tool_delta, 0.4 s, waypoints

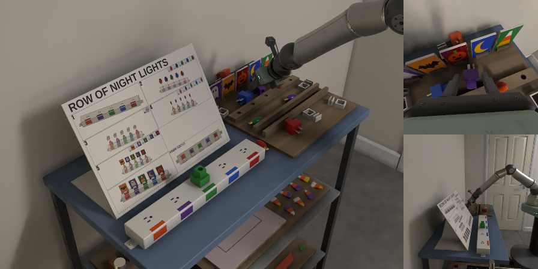R 186 797 1317, -32 76 57, 87 -1 49, 52. Base. Camera 1703, 0 61 80, 100 0 0

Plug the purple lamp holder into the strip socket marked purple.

R499500502500500500500
